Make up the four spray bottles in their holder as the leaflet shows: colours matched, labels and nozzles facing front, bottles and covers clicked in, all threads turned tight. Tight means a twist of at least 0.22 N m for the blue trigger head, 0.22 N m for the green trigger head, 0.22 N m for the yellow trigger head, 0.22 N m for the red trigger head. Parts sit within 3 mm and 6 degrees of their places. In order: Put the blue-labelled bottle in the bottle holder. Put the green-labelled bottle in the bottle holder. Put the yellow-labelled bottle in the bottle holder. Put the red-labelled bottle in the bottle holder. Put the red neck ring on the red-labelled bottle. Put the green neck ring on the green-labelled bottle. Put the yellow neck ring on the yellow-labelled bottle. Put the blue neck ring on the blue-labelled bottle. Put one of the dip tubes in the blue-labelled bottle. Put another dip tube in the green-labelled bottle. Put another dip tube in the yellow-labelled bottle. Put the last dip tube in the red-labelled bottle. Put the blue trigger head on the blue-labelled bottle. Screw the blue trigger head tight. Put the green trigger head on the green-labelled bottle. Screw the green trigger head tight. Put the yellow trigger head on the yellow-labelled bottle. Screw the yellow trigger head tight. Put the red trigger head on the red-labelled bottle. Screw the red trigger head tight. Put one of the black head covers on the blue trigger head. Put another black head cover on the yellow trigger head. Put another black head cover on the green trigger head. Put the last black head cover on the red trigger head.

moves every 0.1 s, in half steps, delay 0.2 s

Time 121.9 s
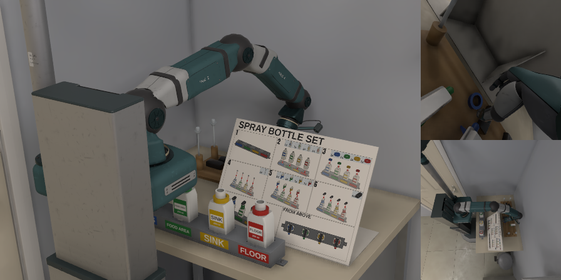C522 R542707687480598509456500410035t515513624i515581625m507543574e513604655

R500530500
R499526499
R500522500
R500516500
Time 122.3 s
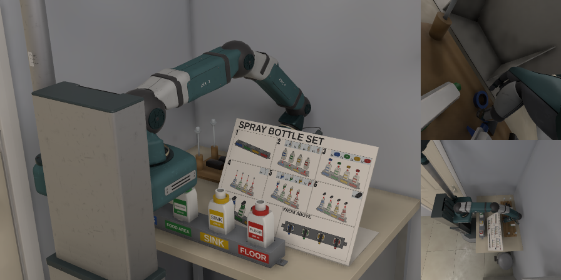C522 R542713687480598509456499410035t515513624i515581625m507543574e514609656

R500510500
hold
hold
Rt500505500i500495500
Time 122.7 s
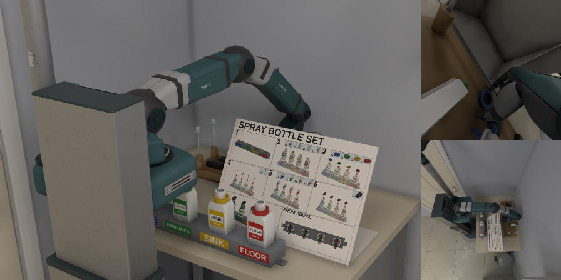C522 R542717687480598509456500410035t515513624i515581625m507543574e514612656

hold
Ri500495500
Rt501504500i501500500
Rt501504500
hold
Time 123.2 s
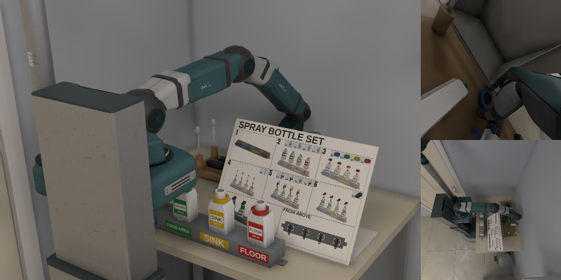C522 R542717687480598509456500410030t514516624i515579625m507543574e514612656

Rt501504500i500501500
Rt501504500
hold
Rt501500500i500499500
Rt501504500i500495500m500500499
Rt501507499i501492499m500500497
Rt501508499i501492499
Rt501508499i501493500m500500497
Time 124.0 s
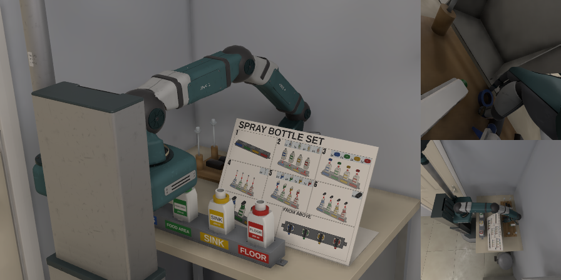C522 R542717687481598509456500410026t514519624i515577625m507543574e514612656

Rt501507499i500495500m500500497
Rt501507499m500500497
Rt501508499i500494499m500500497
R499500499m500500497
